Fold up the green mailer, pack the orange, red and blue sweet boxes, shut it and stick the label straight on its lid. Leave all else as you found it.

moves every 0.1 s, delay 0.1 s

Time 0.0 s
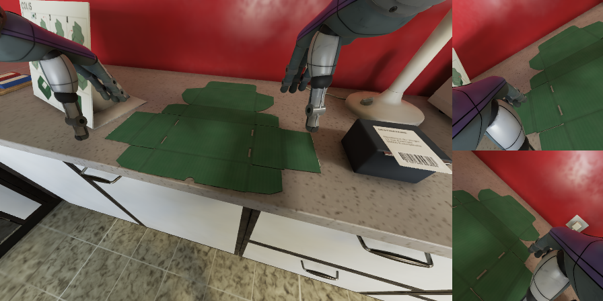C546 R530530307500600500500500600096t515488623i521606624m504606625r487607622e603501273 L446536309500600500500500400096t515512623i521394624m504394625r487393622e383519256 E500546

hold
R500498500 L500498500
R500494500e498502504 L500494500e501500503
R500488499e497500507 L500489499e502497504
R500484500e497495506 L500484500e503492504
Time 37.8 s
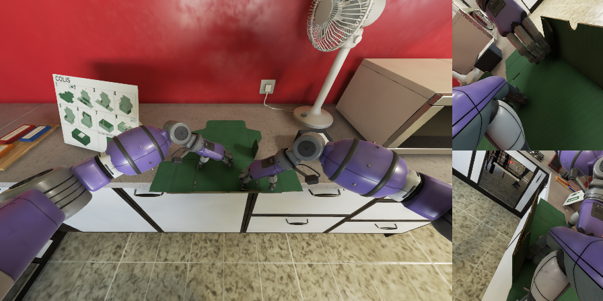C546 R529617320500600500400500508075t515502625i521592625m504592625r487592622e606563271 L490620346501598519400502497096t515512622i521397625m504394625r487393622e416568285 E500546

Li502509502
hold
Li502508502
hold
Lm500500499
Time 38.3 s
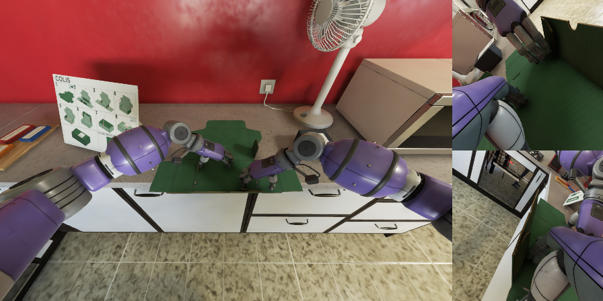C546 R529617320500600500400500508074t515502625i521592626m504592625r487592622e606563271 L490620346501598519400502497096t515512622i521398625m504394626r487393622e416568285 E500546

Li502509502
Ri501500499
hold
Lm500500501
Li502510502
hold
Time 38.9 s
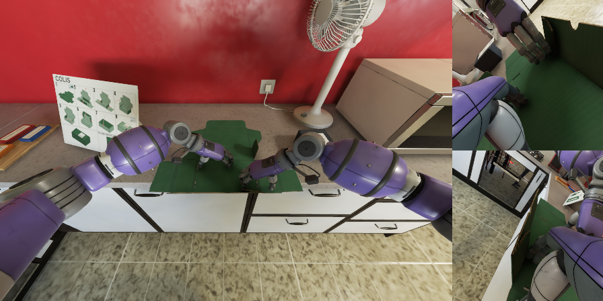C546 R529617320500600500400500508075t515502625i521592625m504592625r487592622e606563271 L490620345501598519400502497096t515512622i521398625m504394626r487393622e416568285 E500546

hold
Ri501499501 Li502512503
Rt500501500i501496501m500498500r500499500
R504496505t500504500i500493501m500495500r500496500
R510489511t500504500i500495500r500495500 Li502511502
R517481514t500504500i500496500m500495500r500495500
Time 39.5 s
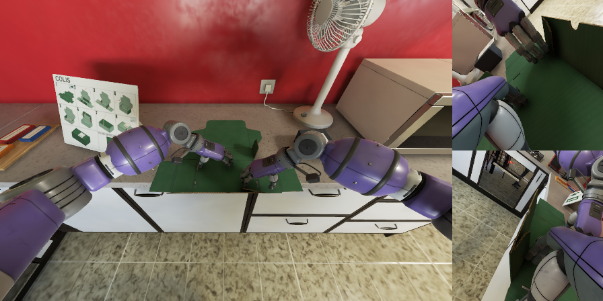C546 R530616321500600500400500508068t515505625i521587626m504588625r487590622e607563271 L490620346501598519400502497096t515512622i521398625m504394626r487393622e416568285 E500546

R520475514t500504500i500496500m500495500r500495500
R517471518500499500500t500504500i500496500m500495500r500495500 Li502512503
R510470523500498500500t500504500i500496500m500495500r500495500 Li502511503
R499474532500497500500t500504500i500495500m500495500r500495500
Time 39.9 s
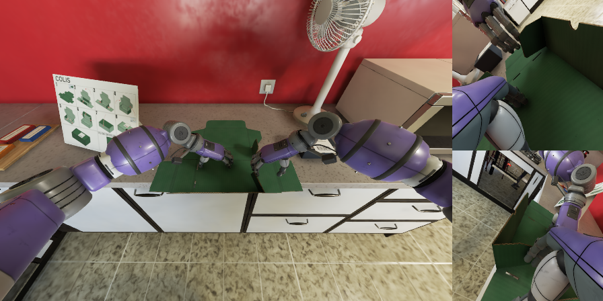C546 R537603329500600500400500507057t515510625i521582626m504581625r487582622e607557273 L490620346502598519400502497096t515512622i521398625m504394626r487393622e416568285 E500546

R491478543500496500500t500504500i500495500m500495500r500495500
R487488549499496499500t500504500i500495500m500495500r500495500
R489497552500497499500t500504500i500494500m500495500r500495500e460492537
R491504553t500504500i500494500m500495500r500495500e457490534 Li502510502
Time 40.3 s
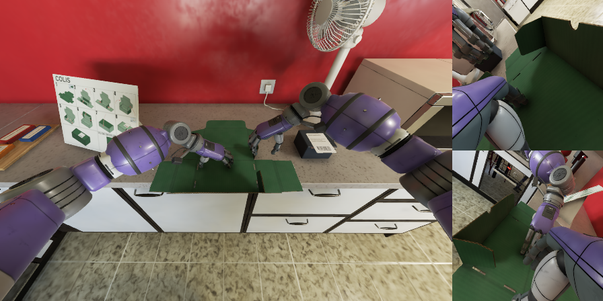C546 R533596349500600499400500501045t515515625i521575626m504575625r487576622e593555289 L490620345502598519400502497096t515512622i521398625m504394626r487393622e416568285 E500546

R493508550501499500500t500504500i500494500m500495500r500495500
R495516538t500505500i500494500m500495500r500494500
R497526521501499499500t500505500i500494500m500495500r500494500
R500529509t500505500i500494500m500495500r500494500
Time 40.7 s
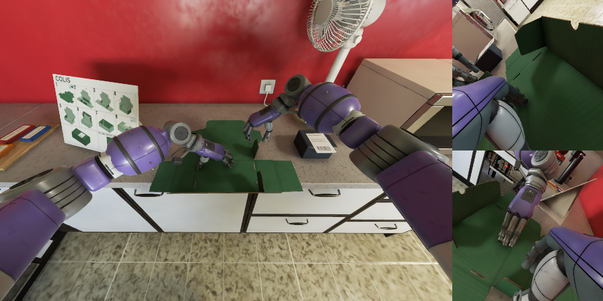C546 R531603364499600499400499499033t515520625i521567626m504568626r487569622e575553298 L490620345501598518400502497096t515512622i521398625m504394626r487393622e416568285 E500546

R501525504t500505500i500494500m500495500r500494500
R500517502t500505500i500494500m500495500r500494500
Rt500505500i500493500m500495500r500494500
Rt500506500i500493500m500494500r500494500
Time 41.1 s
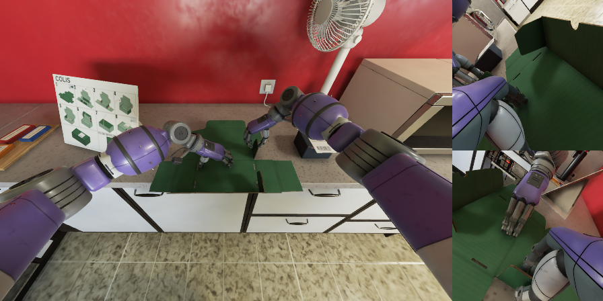C546 R531610365500600500400500499021t515525625i521561626m504563626r487562622e573555299 L490620346502598518400502497096t515512622i521398625m504394626r487393622e416568285 E500546

Rt500506500i500493500m500494500r500494500
Rt500506500i500493500m500494500r500494500
Rt500506500m500494500r500494500
Rt500506499m500494499
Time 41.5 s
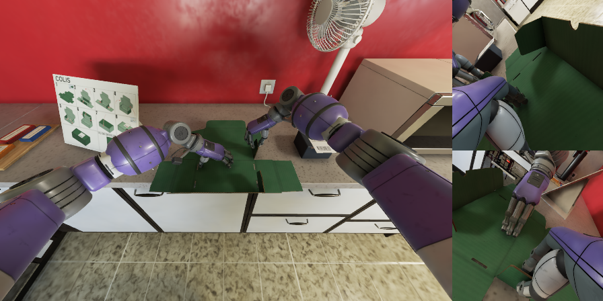C546 R531610365500600500400500499006t515533625i521552626m504555626r487554622e573555299 L490620346502598519400502497096t515512622i521398625m504394626r487393622e416568285 E500546

Rt500506500
R500500501t500505498i500496498m500499499r500496499
Rt501515495i499489496m500497498r500495500
Rt503526488i498483492m500493496r501496498
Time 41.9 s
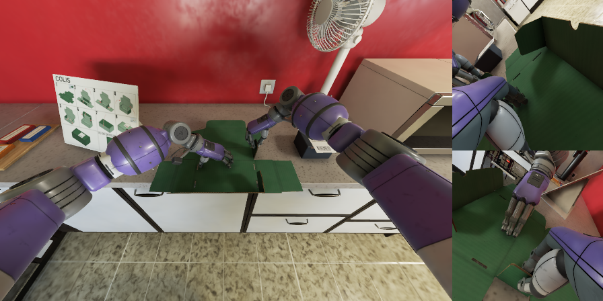C546 R531610365500600500400500499000t515536624i522550625m504551625r487550622e573555298 L490620345502598518400502497096t515512622i521398625m504394626r487393622e416568285 E500546

Rt504530486i497481491m500492496r502494497
Rt504530486
Rr501495498
R501500500503500500500
R501499497507500500500
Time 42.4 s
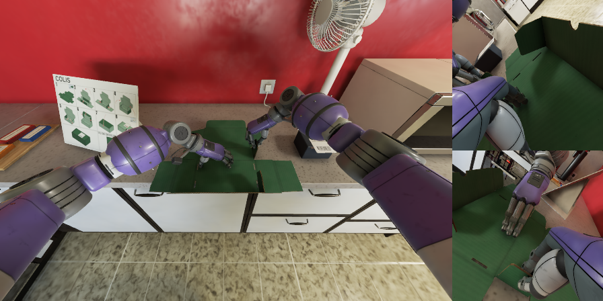C546 R531610365500600501400500499000t515537624i522549625m503550624r488549622e574556298 L490620345502598518400502497096t515512622i521398625m504394626r487393622e416568285 E500546

R501498494511501500500 Li503511503
R500497491515501500500
R500497488517500500500e537507476 Li503511502
R500498487518500500500
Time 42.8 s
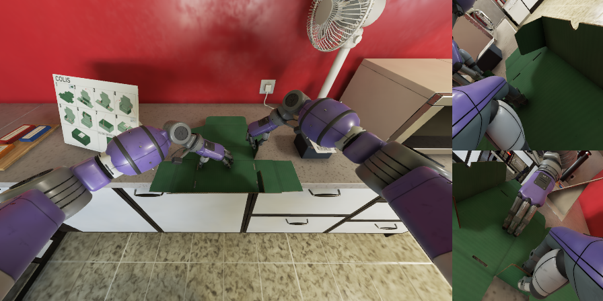C546 R531609363500599516400500500000t515537624i522549625m503550624r487550622e584559292 L490620345501598518400502497096t515512622i521398626m504394626r487393622e416568285 E500546

R500499486518500500500 Li502510502
R500499485519499501500
R500500484517499501500 Li501512503
R500502483515500500500 Li501511503
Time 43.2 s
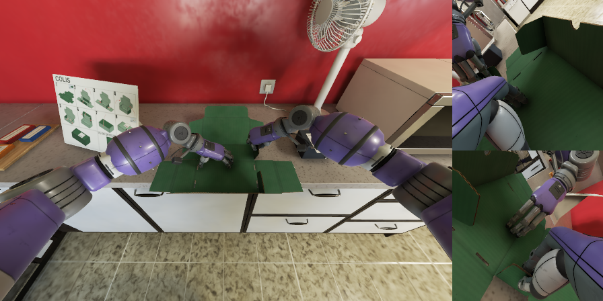C546 R531607358500589546400500499000t515537624i522549625m503550624r488549622e600562278 L490620345502598518400502498096t515512622i522398625m504394626r487393622e416568285 E500546

R499504480510500500500 Li501511502
R499507478
R499511479496500500500 Li500510502
R500515480491500500500 Li499511503
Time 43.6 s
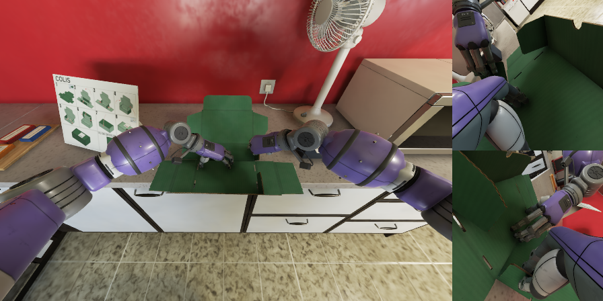C546 R531607352500582558400500499000t514537624i522549625m503549624r488549622e605563273 L490620345502598518400502498096t515512622i523398625m504394626r487393622e416568285 E500546

R500518483488500500500 Li499512503
R501520488488500500500 Li499511502
R501517494491500499500t509531486i497482491m501495498 Li499510502
R501514498494500499500
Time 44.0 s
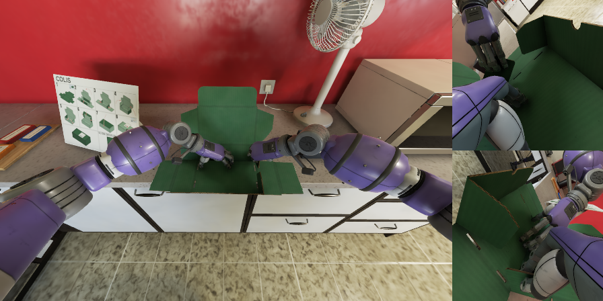C546 R531610345499587549400499499000t511537624i522548625m503549623r488549622e606564272 L490620345502598518400502498096t514511622i522398625m504394626r487393622e416568286 E500546

Rt507530486m501494497
hold
Li500511502
hold
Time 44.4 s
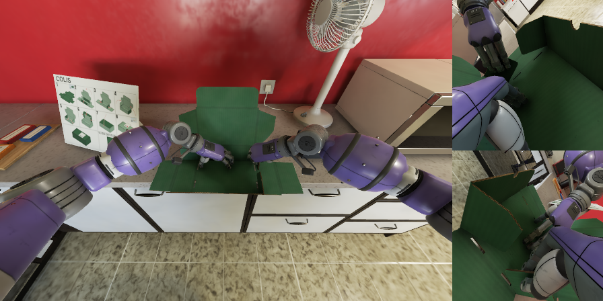C546 R531611344499589546400500499000t511537624i521549625m504549624r488549622e606564272 L490620345502598518400502498096t514511622i521398625m504394626r487393622e416568286 E500546

hold
Li499512503
Lm501500499
Li499511502
hold
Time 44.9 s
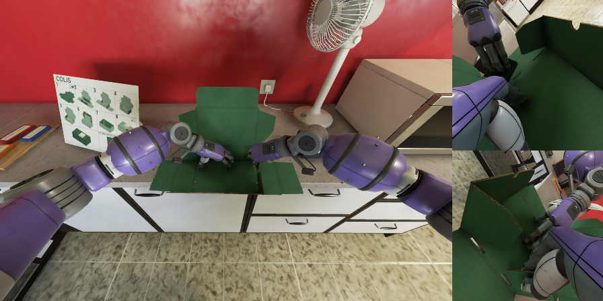C546 R531611344499589546400500499000t511537624i521549625m504549624r488549622e606564272 L490620345502598518400502499096t514511622i521398625m504394625r487393622e416568286 E500546

hold
Li500512503m499500501
Li500511503
Li500512503
Li500511502
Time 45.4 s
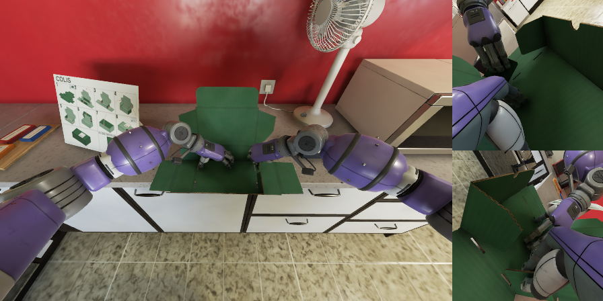C546 R531611344499589546400500499000t511537624i521549625m504549624r488549622e606564272 L490620345502598518400502499096t514511622i521398625m504394625r487393622e416568286 E500546

hold
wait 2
Li500512503
hold
Li500511502m500500499
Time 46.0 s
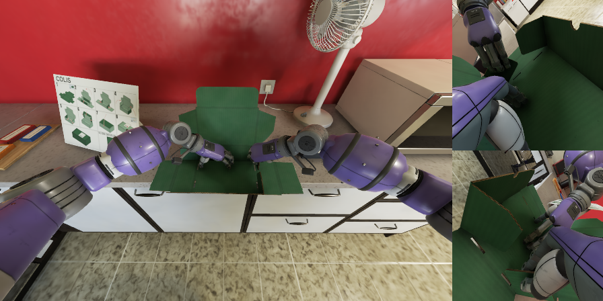C546 R531611344499589546400500499000t511537624i521549625m504549624r488549622e606564272 L490620345502598518400502498096t514511622i521398625m504394626r487393622e416568286 E500546

hold
hold
Li499512503
Li499511503m500500501
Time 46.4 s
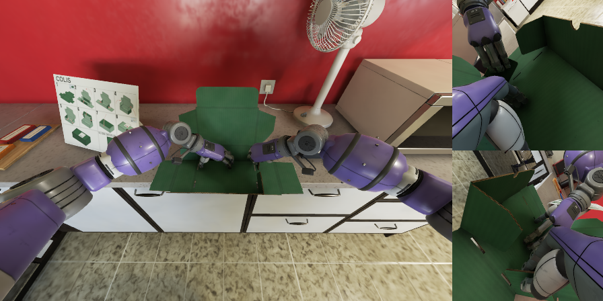C546 R531611344499589546400500499000t511537624i521549625m504549624r488549622e606564272 L490620345502598518400502498096t514511622i521397625m504394625r487393622e416568286 E500546

Li499512503
Li500511502
hold
hold
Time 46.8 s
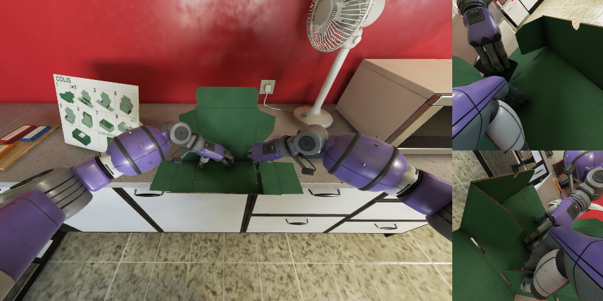C546 R531611344499589546400500499000t511537624i521549625m504549624r488549622e606564272 L490620345502598518400502499096t514511622i521398625m504394626r487393622e416568286 E500546

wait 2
Li499512503
hold
Li500511502
Lm501500499
hold
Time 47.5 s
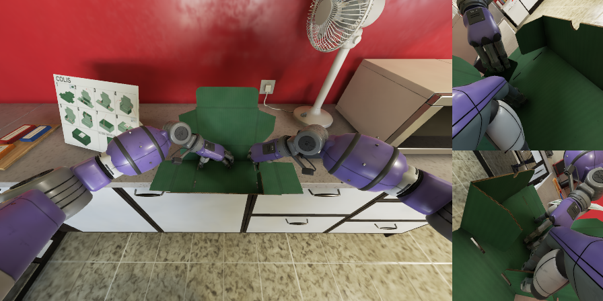C546 R531611344499589546400500499000t511537624i521549625m504549624r488549622e606564272 L490620345502598518400502499096t514511622i521398625m504394626r487393622e416568286 E500546

Li500512503
Li499513503
Li499512503m499500501
Li499511502
R502511502497501500500t506527488i498484493m501494498r501496498 Li500511502
R501514502494501501500t505524490i499486494m501495498
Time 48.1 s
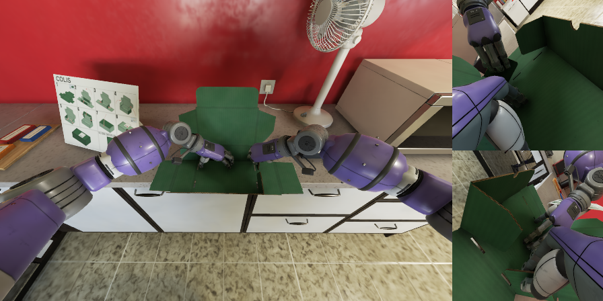C546 R531611344499589546400500499000t511537624i521549625m504549624r488549622e606564272 L490620345502598518400502499096t514511622i521398625m504393625r487393622e416568286 E500546

R501518502491502502500t505521492i498488495m500496498r500497499
R501520503490502503500t506520493m500496499 Li500512503
R502522504490503504500t506518494i503490496m500497499
R501522505490503504500 Li500511503
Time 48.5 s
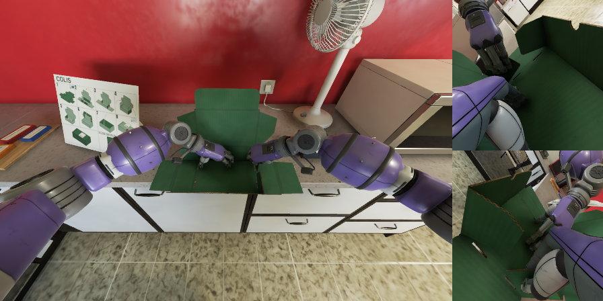C546 R530614343496593537400496501000t512536624i518548625m504550624r487550622e604565273 L490620346502598519400502498096t513511622i521398625m504393625r487393622e416568286 E500546

R501520506491502503500t504517494i501491496 L497513500i500511502
R501520505491502503500i499492497m501498499 L497505498
R501522504491502503500t503517494 L495495494e491493498
R501518502493502502500t503517495m500498499 L482486491498498500500t504498500e479489492
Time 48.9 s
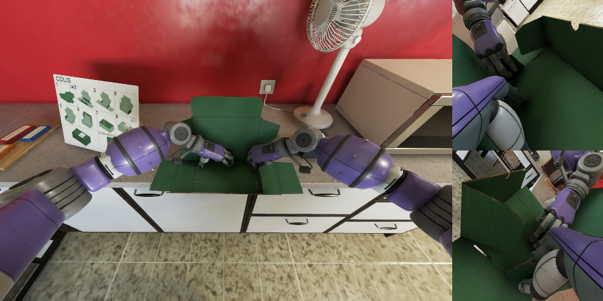C546 R530618343493596527401491505000t513535624i521547624m504549624r487550622e602567274 L490620345501598518400502498096t515510622i520399625m504393626r487393622e416568285 E500546

L469479488498497497500t499502501i501501501
Rt504516495i498493497 L458480487497496495500t497504501i501491499
L452483488497496494500i500488497
L451486489497497494500
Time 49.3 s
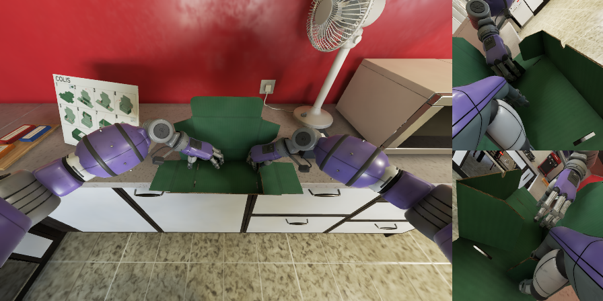C546 R530619343491597523401490507000t512535624i521547625m504550624r487551622e601567275 L478612339504599516400505494096t517511623i521403627m504394626r487393622e404564278 E500546

L451486489497497494500i500494498
L451486490497496493500
L449488493496494493500
L447492500496492492500e482486476
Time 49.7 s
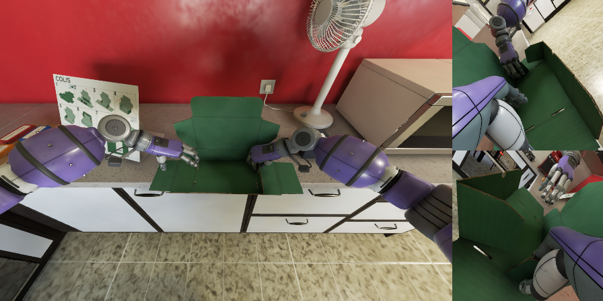C546 R530619343491597523401490507000t512535624i520547624m504550624r487551622e601567275 L457605333513598513402515489096t515512623i521396625m504394626r487393622e390558264 E500546

L447496507496491491500e488490483
L451502516496491491500e496498494
L459507524496491491500
L478513532498494494500
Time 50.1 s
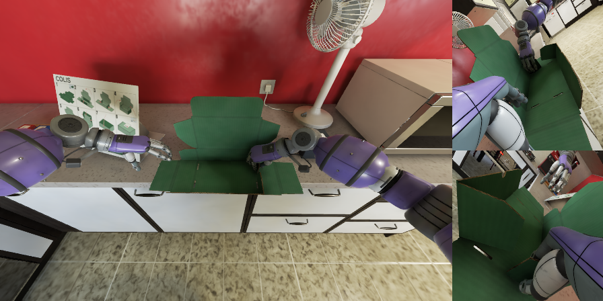C546 R530619343492597523401490507000t512535624i520547624m504550624r487551622e601567275 L433602336526596510408528474096t515512623i521396625m504394626r487393622e386555258 E500546

L498518538499497498500
L511520538
L516519535500501501500
L522514525500503501500
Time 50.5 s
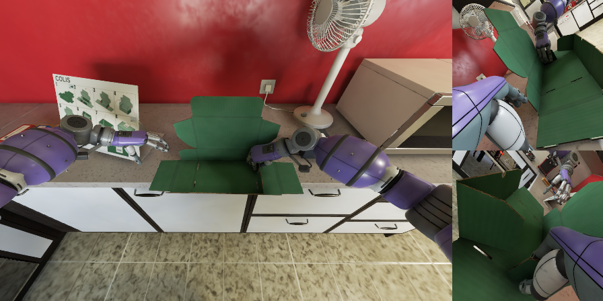C546 R530619343492597523401490507000t512535624i520547624m504550624r487551623e601567275 L432609351531595510410532469096t515512623i521396625m504394626r487393622e397562272 E500546

L527508514500504502500
L527504504500505502500
L525502497500505501500
L515503485501503502500e489500487
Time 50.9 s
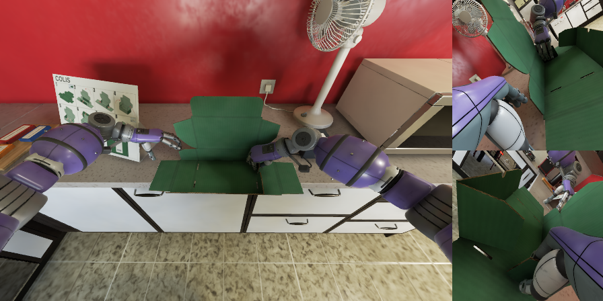C546 R530619343492597523401490507000t512535624i520547624m504550624r487551623e601567275 L441611356530595508408531475096t515512623i521396625m504394626r487393622e402563277 E500546

L504504473502500503500e475497473
L504505468503500507500
L510508471504500512500
L519509474506499515500i501498499
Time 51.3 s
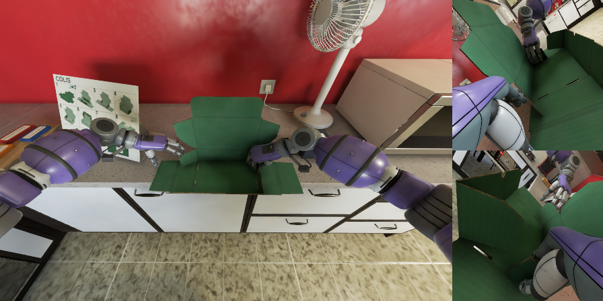C546 R530619344492597523401490507000t512535624i520547624m504550624r487551623e601567275 L446613346524597511406526477096t515512623i520396625m504394626r487393622e395562269 E500546

L525509478507499515500i502497499
L529508483506499514500
L531506488506498513500i501495498
L532504497i500498499m501498499
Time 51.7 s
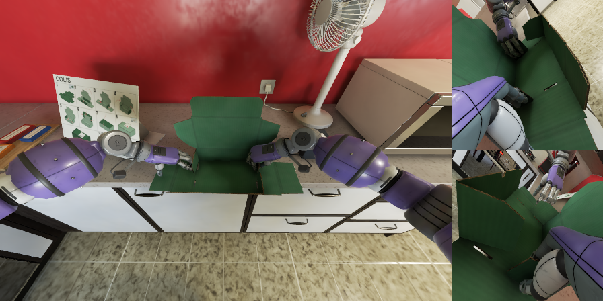C546 R530619344492597523401490507000t512535624i520547624m504550624r487551623e601567275 L454616336501598520403506477096t515512623i522395625m503396626r487393622e390559263 E500546

L533502505501500502500m501497499
L526501511i500498499
L519501513m500499500
L512501510m500501500
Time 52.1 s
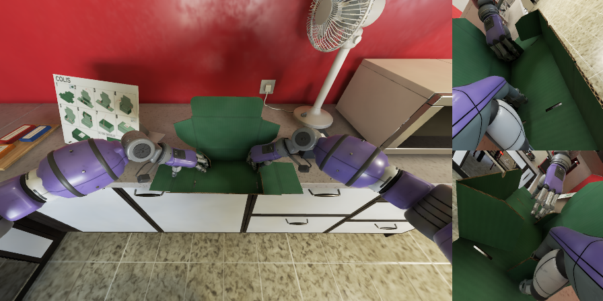C546 R530619343492597523401490507000t512535624i520547624m504550624r487551623e601567275 L468617337494597523403500476096t515512623i521398625m504393625r488394622e397563271 E500546

L505500506m500501500r500498499
L496496500
L488491494
L482484491
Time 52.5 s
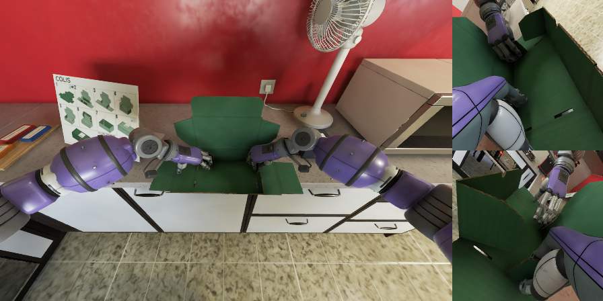C546 R530619343492597523401490507000t512535624i520547624m504550624r487551623e601567275 L469616338495597524403500476096t515512623i521398625m504394625r488393621e396562270 E500546

L478478491r499499500
L478474496
L478472501499500498500
L482476504498501496500
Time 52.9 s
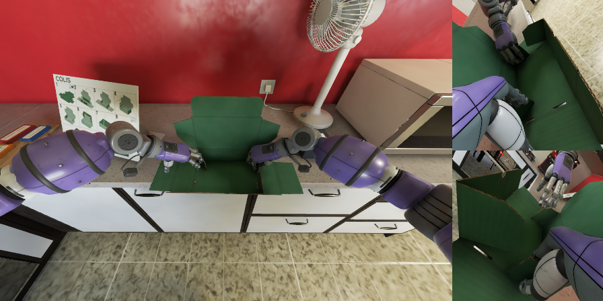C546 R530619344492597523401490507000t512535624i520547624m504550624r487551623e601567275 L461607335495597524403501476096t515512623i521398625m504394625r487392621e390557266 E500546

L486482506497501495500r500501500e494488497
L491489505
L497497503
hold
